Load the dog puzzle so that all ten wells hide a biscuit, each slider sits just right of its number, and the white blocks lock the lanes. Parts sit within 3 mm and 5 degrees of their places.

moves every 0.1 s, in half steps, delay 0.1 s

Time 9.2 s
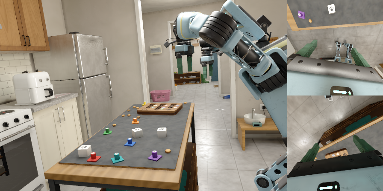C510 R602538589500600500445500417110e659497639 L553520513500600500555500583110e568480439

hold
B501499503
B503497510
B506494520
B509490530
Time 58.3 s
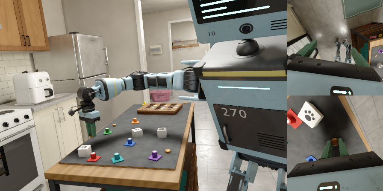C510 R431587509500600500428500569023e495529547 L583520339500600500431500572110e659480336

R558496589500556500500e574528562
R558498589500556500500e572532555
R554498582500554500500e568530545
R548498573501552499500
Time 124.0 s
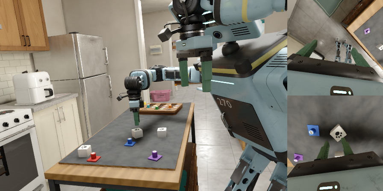C510 R485582520500600500510499600040e520525588 L536520394500600500475500597110e601479355

R460516424499530501500
R472522446500524500500
R484526470500518500500
R494518489
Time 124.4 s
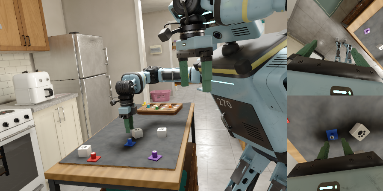C510 R477585503501600500531500595040e512525571 L536520394500600500475500597110e601480355

R497506497
R500500500499500501500
hold
hold
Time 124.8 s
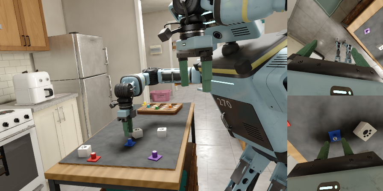C510 R476588502500600500535500594040e511526570 L536520394500600500475500597110e601480355

R500514500500502500500
R500526500
R500538500
R500542500
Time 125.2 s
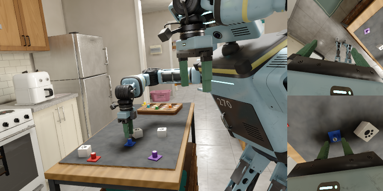C510 R476591502500600500536500593040e511528570 L536520394500600500475500597110e601480355

R500536500
R500520500
hold
hold
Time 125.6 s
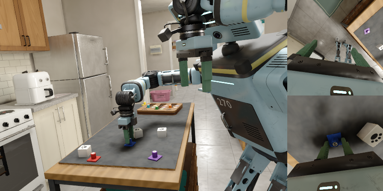C510 R476597502500600500536500593040e511531569 L536520394500600500475500597110e601480355

R500500500500500500474
hold
hold
hold
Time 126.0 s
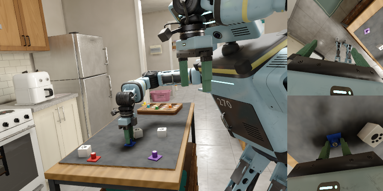C510 R476598502500600500536500593033e511531569 L536520394500600500475500597110e601480355

hold
hold
R500496500
R500476500500500500504
R500456500
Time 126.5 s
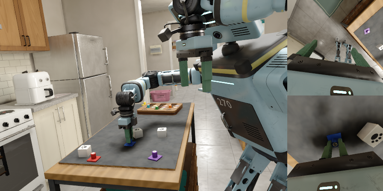C510 R476598502500600500536500593021e511531569 L536520394500600500475500597110e601480355

R500446500
R501446501
R506446514501494499500e506468511
R514450531501488501500
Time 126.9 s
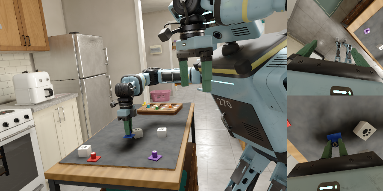C510 R476587502500600500536500593021e511527570 L536520394500600500475500597110e601480355

R528460559501480501500
R541474583500476500500
R547486595500474500500
R550496597500474500500
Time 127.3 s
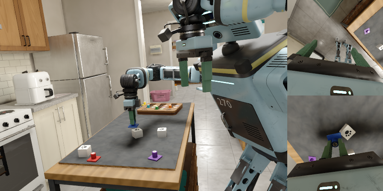C510 R483578516499600500521500598021e517522582 L536520394500600500475500597110e601480354

R548498596501474499500
R548500596503474500500
R547500597501474501500
R547500597500474500500
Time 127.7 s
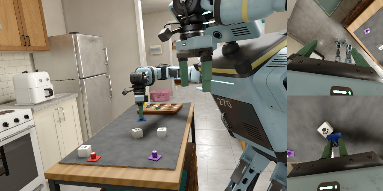C510 R494578537498600501501499600021e531524601 L536520394500600500475500597110e601480354

R548500596501472499500
R548500596503472500500
R548500596503474500500
R548500596501474501500
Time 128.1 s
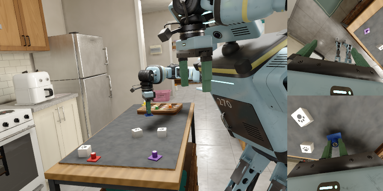C510 R504578558497600501481499598021e552527615 L536520394500600500475500597110e601480354

R550500597501474501500e609518535
R548500599503474500500e608522525
R547498597503474500500e605522517
R547498595501472501500e600520510
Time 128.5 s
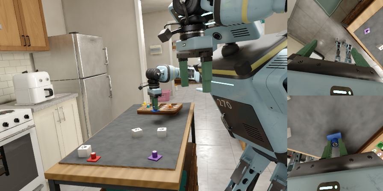C510 R515578579496600501462498593021e575531623 L536520394500600500475500597110e601480355

R548500596501472499500e598518501
R548500596501474499500e592516496
R547500597503474500500e588516491
R547500597503472500500e578512487
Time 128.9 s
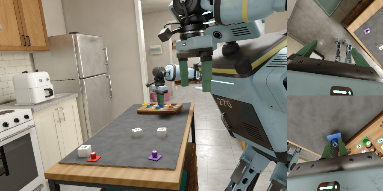C510 R525578600496600501445497583021e597535624 L536520394500600500475500597110e601480354

R548500596503472500500e571510486
R548500596503474500500e561506484 Le499502499
R547498597503474500500e555502484
R548500596503472500500e547504484
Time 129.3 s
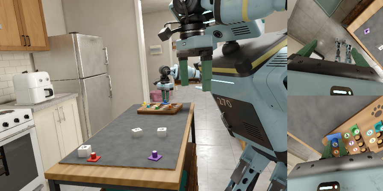C510 R536578621495600501429496571021e613537620 L536520394500600500475500597110e601479354

R547498597503472500500e535502487
R547500597503474500500e527498490
R548504596503474500500e523496491
R547510592503474500500e514498494
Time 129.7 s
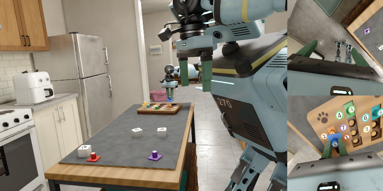C510 R546578642494600501417494555021e620537618 L536520394500600500475500597110e601480354

R537522576503478500500e506504497
R526530554503482500500
R513534527
R504534507
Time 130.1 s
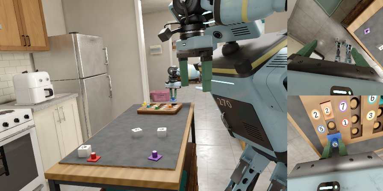C510 R553582655494600502410493543021e623538617 L536520394500600500475500597110e601480354

R499522499
R499506499
hold
hold
hold
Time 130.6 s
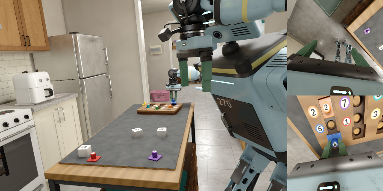C510 R553587656494600502410493542021e623539616 L536520394500600500475500597110e601480354

hold
R500506500
R500512500
R500514500
R500512500
R500508500
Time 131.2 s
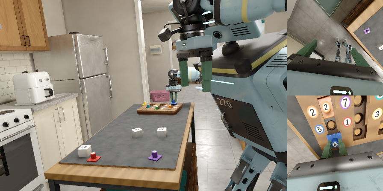C510 R553589656494600502409493542021e623539616 L536520394500600500475500597110e601480354

R503506500
R503508500499498499500e496506501
R500512500497498494500e486506506
R499514501496500490500
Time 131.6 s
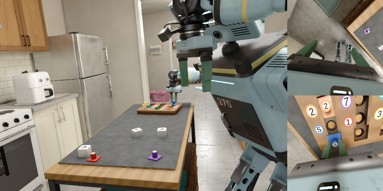C510 R554590656494600502409493541021e623540616 L536520394500600500475500597110e601480354

R499512501497500492500
R499506499497500494500
hold
hold
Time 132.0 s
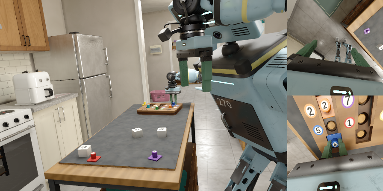C510 R553593657500600499409500541021e620539618 L536520394500600500475500597110e601480354

hold
R497500492
R491502480
R487500470
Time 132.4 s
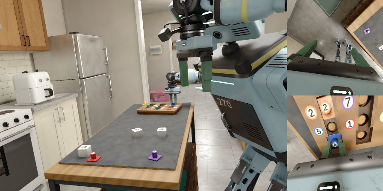C510 R553593655500600499409500541021e620539618 L536520394500600500475500597110e601480354

R483500463
R483500463
R486500469e501508499
R491500480
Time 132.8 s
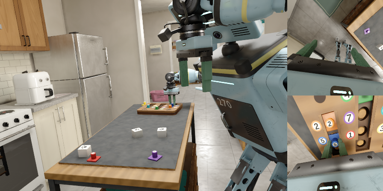C510 R549593648500600499409500541021e620539618 L536520394500600500475500597110e601480354

R494500489
hold
R499500499500500500511
hold
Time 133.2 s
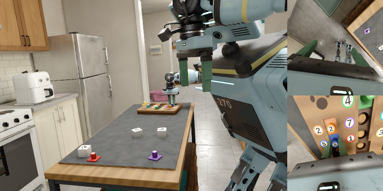C510 R549593646500600499409500542021e620540618 L536520394500600500475500597110e601480354

hold
hold
R500498500
R500478500
R499458496
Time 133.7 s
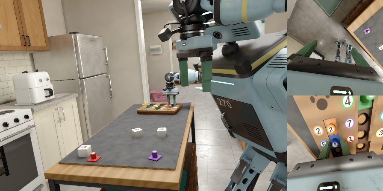C510 R548593646500600499409500542032e620540618 L536520394500600500475500597110e601480354

R489454480500506500500
R480462460500514500500e490496504
R467476434500520500500e489488506
R456488414500524500508e479476510
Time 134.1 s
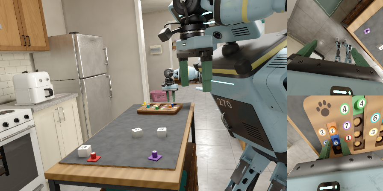C510 R547585643500600499410500544032e619537618 L536520394500600500475500597110e601480354

R453494403500528500500e472482511
R454498401500528500500e469494511
R457500401499528501500e458500511
R457500401499528501500e451498513
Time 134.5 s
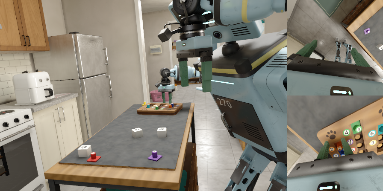C510 R538582624500600500420500560040e613534620 L536520394500600500475500597110e601480354

R459500400499528501500e442496513
R462502400499528499500e434494513
R463500398499528499500e425494510
R464500397500528500500e421494509
